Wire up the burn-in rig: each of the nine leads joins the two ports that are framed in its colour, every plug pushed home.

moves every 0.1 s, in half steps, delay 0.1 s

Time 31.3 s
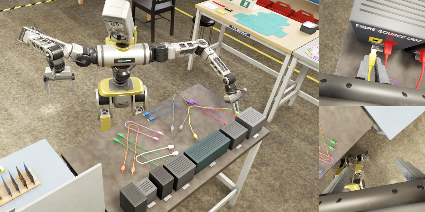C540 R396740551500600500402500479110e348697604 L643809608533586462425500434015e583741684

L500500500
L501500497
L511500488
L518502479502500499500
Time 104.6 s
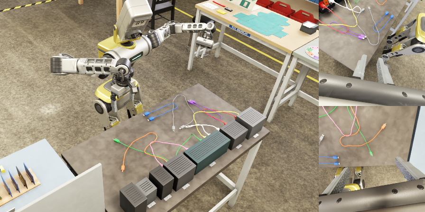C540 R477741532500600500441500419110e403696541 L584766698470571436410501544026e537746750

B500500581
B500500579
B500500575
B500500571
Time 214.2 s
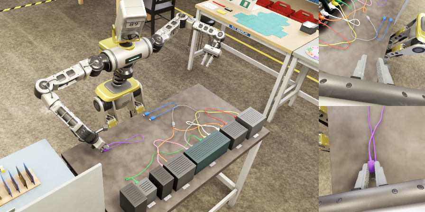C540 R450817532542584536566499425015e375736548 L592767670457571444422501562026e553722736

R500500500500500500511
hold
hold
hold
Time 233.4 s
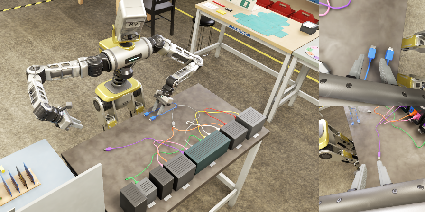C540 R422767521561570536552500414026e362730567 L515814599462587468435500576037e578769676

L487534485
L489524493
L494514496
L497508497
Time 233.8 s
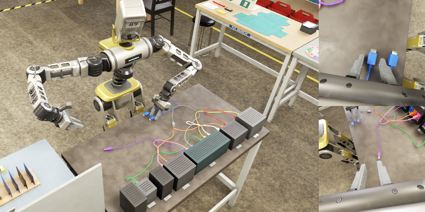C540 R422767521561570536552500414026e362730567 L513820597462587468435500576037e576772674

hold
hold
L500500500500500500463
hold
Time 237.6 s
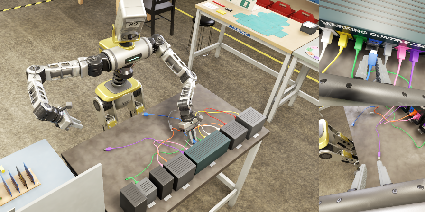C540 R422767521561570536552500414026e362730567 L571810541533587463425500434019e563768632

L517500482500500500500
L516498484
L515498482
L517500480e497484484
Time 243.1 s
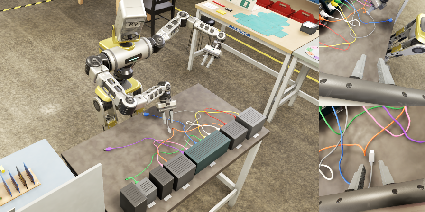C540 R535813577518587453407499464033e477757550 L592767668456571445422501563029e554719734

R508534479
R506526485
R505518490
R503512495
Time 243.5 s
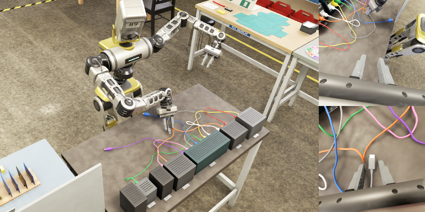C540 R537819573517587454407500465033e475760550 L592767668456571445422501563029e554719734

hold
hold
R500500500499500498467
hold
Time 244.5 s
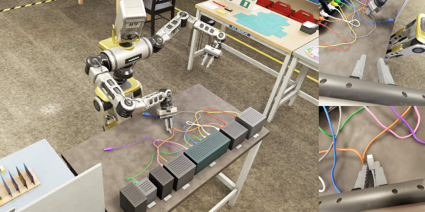C540 R537820572518587453407500464015e475760550 L592767668456571445422501563029e554719734

R484430471500498500500e483456468
R471422451500496500500e461452452
R455432426500494500500e434456440
R442450407500492500500e409462435
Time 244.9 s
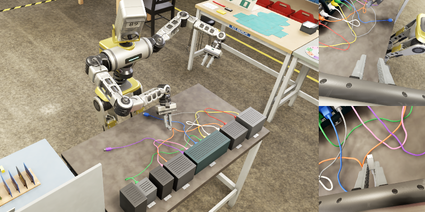C540 R534807567519587454407501463015e471753543 L592767668456570445422501563029e554719734

R437468397498490501500e394468440
R435482393498490501500e385472449
R435494391498490501500
R435498391500488500500
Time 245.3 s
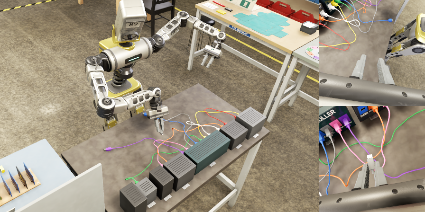C540 R521799546522586455410501457015e449746531 L592767668456570445422501563029e554719734

R435500391500488500500
R435500391498488501500
R435502391498488501500e398480504
R435500391498488501500
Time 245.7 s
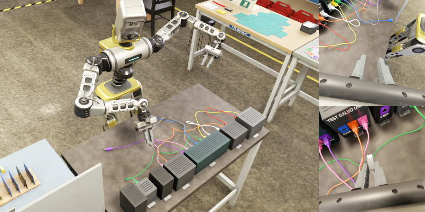C540 R505799520527586457415500448015e418742528 L592767668456570445422501563029e554719734

R433500391500488500500
R434500393500488500500
R435502393498490501500
R435504391498490501500
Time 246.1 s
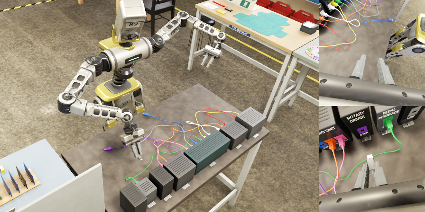C540 R491799497530586459420500441015e403740531 L592767668456570445422501563029e554719734

R435508391498490501500
R436514395499492498500e487498504
R447526402500494500500e504502499
R462534409498494501500e521512493
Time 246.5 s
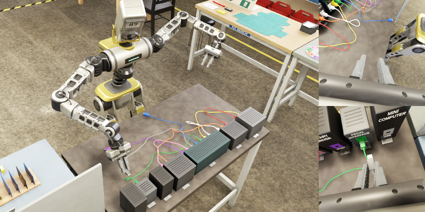C540 R477802474533586461423501436015e399740532 L592767668456571445422501563029e554719734

R485540434e532518489
R503534457e536516488
R509520482
R505508496
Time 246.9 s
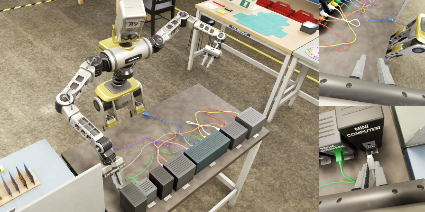C540 R474809462534586461425500434015e405742531 L592767668456571445422501563029e554719734

hold
hold
hold
R508498487
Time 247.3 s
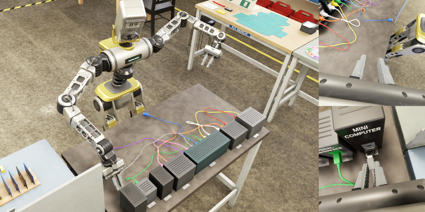C540 R474810461534586461425500434015e406743530 L592767668456571445422501563029e554719734

R515498476503498501500
R519500475
R517502480
R515500482
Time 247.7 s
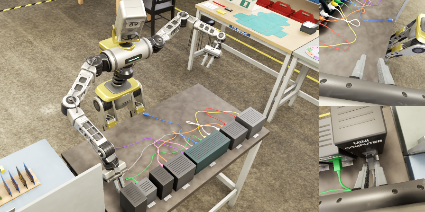C540 R477810457534586463425500434015e411744529 L592767668456571445422501563029e554719734

R515500482
R518502479
R522502476
R523502474
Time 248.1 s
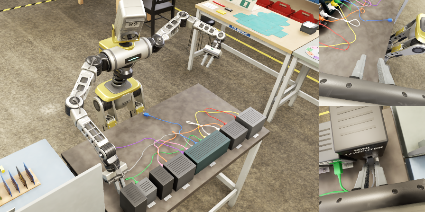C540 R478809455532588464425500433015e416745528 L592767669456570444422501563029e554719734

R525502475 L503502497
R518502484
R511502488 L503500495
R506502494
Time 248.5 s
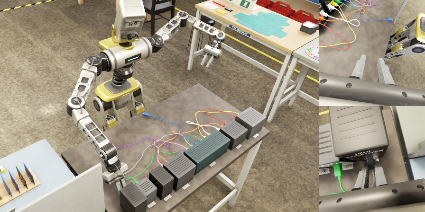C540 R479809455532588464425500434015e418745528 L592767669456570444422501563029e554719734

R503502497 L503500495
hold
hold
hold
R500502500500500500500
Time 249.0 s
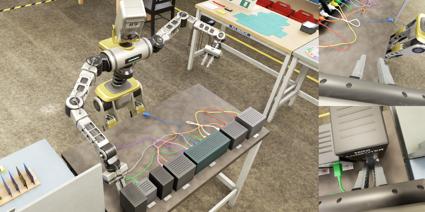C540 R479809455533587463425500434015e415745528 L592767669456571444422501563029e554719734

hold
hold
hold
R500502500500500500511
hold
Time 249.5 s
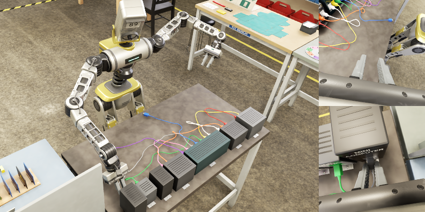C540 R479809455533587463425500434015e415745528 L592767668456571445422501563029e554719734

hold
hold
R497492505
R490474516497500499500
R481458533497506499500
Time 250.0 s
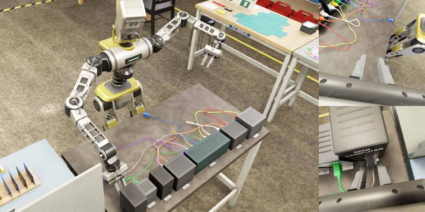C540 R479809455533587463425500434026e415745529 L592767668456571445422501563029e554719734

R474454561503524501500
R470464583505540503507
R473480591505552503500
R477494590507560502500
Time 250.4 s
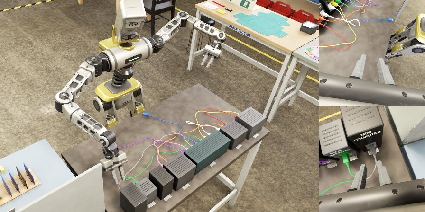C540 R474801467527587459416500446033e402739531 L592767668456571445422501563029e554719734

R478500587509564501500
R479500583509564501500
R480502580509564501500e509494495
R481504578511564501500
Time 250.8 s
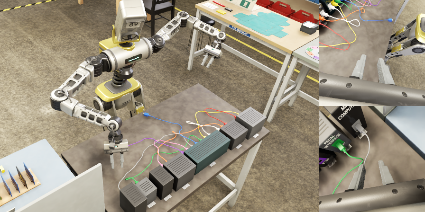C540 R469800486506589455401501488033e398739533 L592767668456571445422501563029e554719734

R481502576510564499500 L500500500
R481502578508564498500
R482506580508564498500
R482508580510564497500
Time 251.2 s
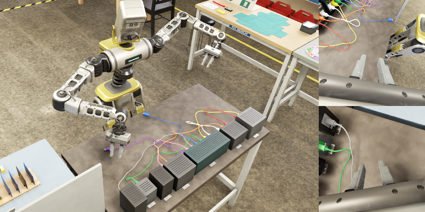C540 R465800504486592464408502539033e402739531 L592767668456571445422501563029e554720734

R481512582509564495500
R479518585507562496500
R477528585505556496500e498508501
R478536575504546494500
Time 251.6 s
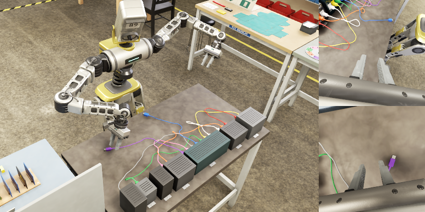C540 R461802520476594476431501572033e403741531 L592767668456571445422501563029e554720734

R481542550503532497500
R485538526502518499500
R492522509
hold
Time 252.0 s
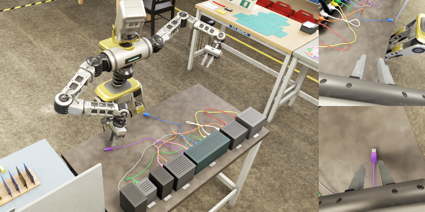C540 R457811531473595484451501587033e402744532 L592767668456571445422501563029e554719734

R500500500
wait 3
R502500499
hold
hold
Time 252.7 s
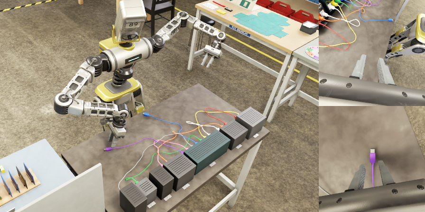C540 R457811531473595484451501587033e402744532 L592767668456571445422501563029e554719734

hold
R491518497502500499500
R484536495
R484540495
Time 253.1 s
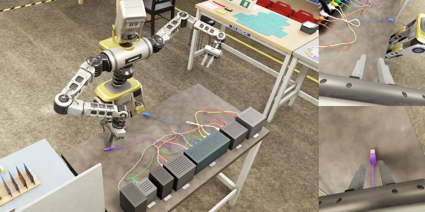C540 R455815531473595485451500587033e401745533 L592767668456571445422501563029e554719734

R488534496
R492526496
R495516497
R497508499
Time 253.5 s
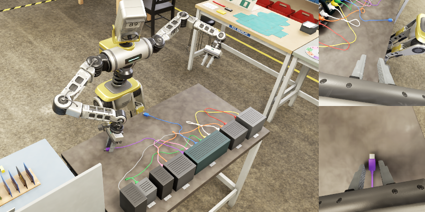C540 R454820530473595485451500587033e400746533 L592767668456571445422501563029e554719734

hold
hold
R500498500500500500467
hold
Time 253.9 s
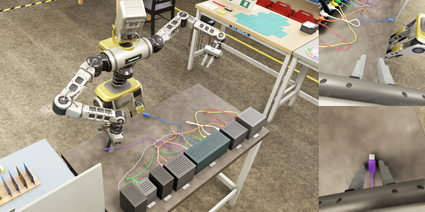C540 R453821530473595485451500587016e400746533 L592767668456571445422501563029e554719734

hold
hold
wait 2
R503476497500498500500
R508452493500494500500
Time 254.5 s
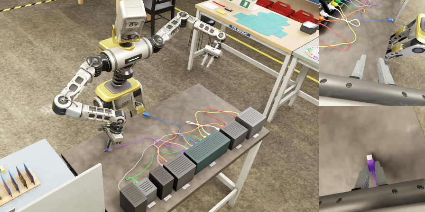C540 R453821530473595485451500587015e400746533 L592767668456571445422501563029e554719734

R522434484500476500500
R537430473500458500500
R549440463500444500500e520474489
R554454459498440501500
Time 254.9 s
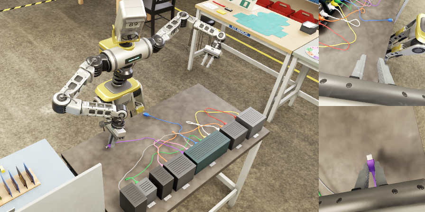C540 R458808526477595481437500578015e400743532 L592767668456571445422501563029e554719734

R556468459498438501500
R558478458498436501500
R558486458500434500500
R556492459500434500500
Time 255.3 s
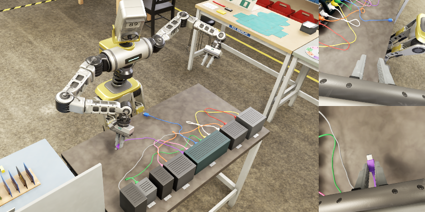C540 R470801518487595472409501542015e405740530 L592767668456571445422501563029e554719734

R554496459498436501500
R556498460498436501500
R558502458498436501500e523496494
R560506457500434500500e525494494
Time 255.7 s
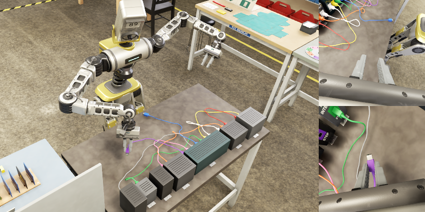C540 R481799509501595469400500496015e409739529 L592767668456571445422501563029e554719734

R563510454499436498500
R566516451499438498500
R569526448498444501500
R567534448498454501500
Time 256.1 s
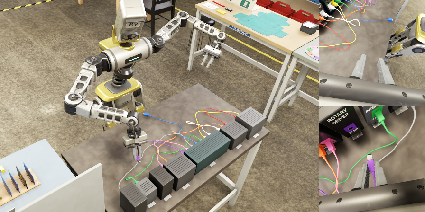C540 R497802497517595474415501447015e420741527 L592767668456571445422501563029e554719734

R553536457498474501500
R536534467
R519522481
R506508494499500498500
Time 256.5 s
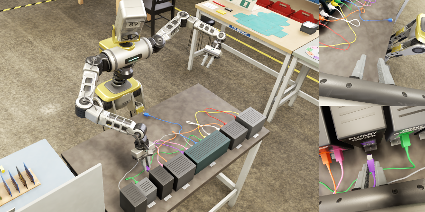C540 R506809489521595476425500434015e428744527 L592767668456571445422501563029e554719734

hold
hold
hold
R507500489501500502500
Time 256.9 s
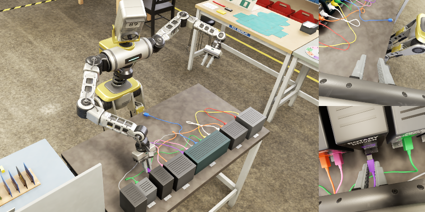C540 R507810489522595476425500434015e429745527 L592767668456571445422501563029e554719734

R512502479
R516500478
R515500480
R515500482
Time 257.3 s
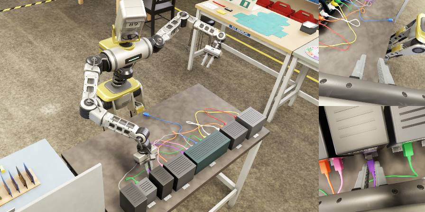C540 R509810485521595476425500434015e433745528 L592767668456571445422501563029e554719734

R517500482
R518500479
R518500479
R522500476
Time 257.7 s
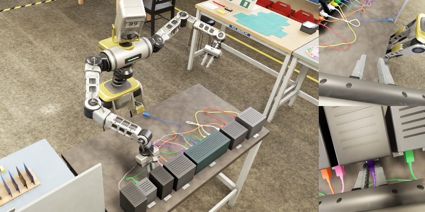C540 R511810483519595477425500434015e438746528 L592767669456570444422501563029e554719734

L503502497
R513500487494498496500e502496499
R508500493e492490496
R503500497e486492496
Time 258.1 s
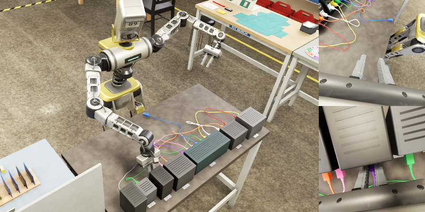C540 R512810482519596478425500434015e440745529 L592767669456570444422501563029e554719734

R501500502e487502498
R499500503e487504500
Re493498498
hold
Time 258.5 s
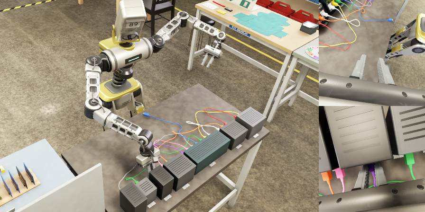C540 R512810482520595476425499434015e438745528 L592767668456571445422501563029e554719734

hold
R501498502500500500511
hold
L500500500
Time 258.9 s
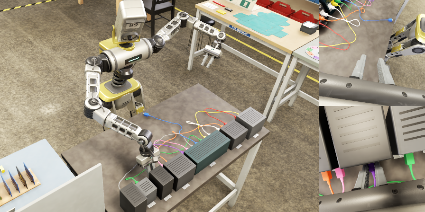C540 R512810482521595476425500434026e438744528 L592767668456571445422501563029e554720734

R497500499
R497498499
R492480507
R480456515499498498500
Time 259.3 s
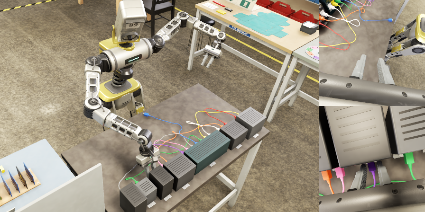C540 R511810482521595476425499434026e437744528 L592767668456571445422501563029e554720734

R453440524497488497500
R429438534496478495500 L496502499500500500508
R408444541493466492500 L480510490502504499500
R396454542492458490500 L460520480502508499500
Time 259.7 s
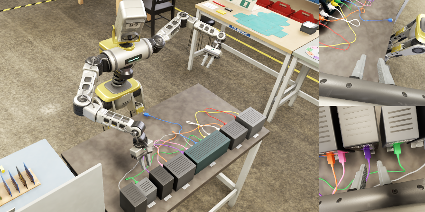C540 R500797488526593476433500426026e415739528 L591768668456571445422501563037e553719734

R395460541494452487500 L437532468503516497500
R398464542493448485500 L419542459505522496500
R402464541495448485500 L406548451506528494500
R403464538495446485500 L399550449506534494500
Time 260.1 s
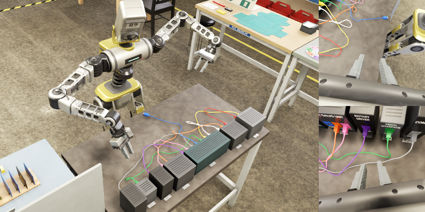C540 R478788497543589482462500408026e387737539 L577775661451573453431500573037e553719734

R405464537496446482500 L399552449504536494500
R405466537498446482500 L402552450504534494500
R403464538501446483500 L404548451504530492500
R403464538503446482500 L412544455504526492500
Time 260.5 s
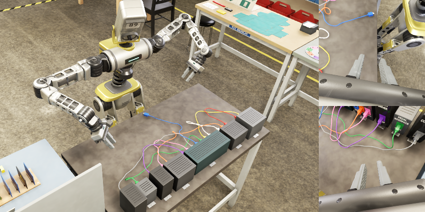C540 R458781506557582499500500400026e370734554 L556786650444577469452500588037e560724730

R401462539505448484500 L431534464501518496500
R399462539505450484500 L454524475499510498500
R399462539506454485500e477504533 L477512488
R403464538505462490500e480508528 L491504497
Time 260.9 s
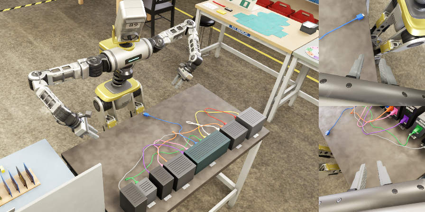C540 R440774513562575521532500405026e365733561 L543792643444579476462501593037e566729725

R422470532504472492500
R444478522504482494500
R470490510 L502500499
hold
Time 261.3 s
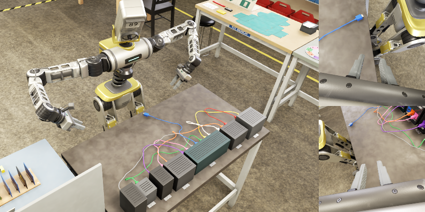C540 R424767520561571536551499414026e362734566 L542793643444579477462501593037e566729725

hold
hold
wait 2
B500500490
B500500473
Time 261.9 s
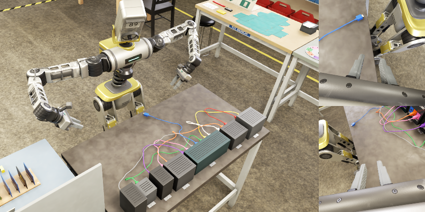C540 R422767520561570537552500414026e361734567 L542793643444579477462501593037e567729724

R498500501 B500500455
R496500501 L499500498 B500500443
B500500439
B500500442
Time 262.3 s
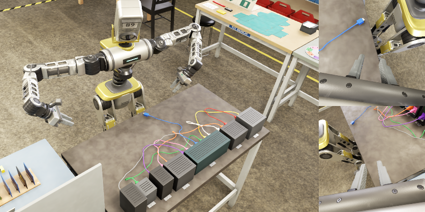C540 R408767526565570530541500409026e353734578 L541793634441579483473501596037e574730712

B500500452
B500500468
R502500499
R504500499 L501500502
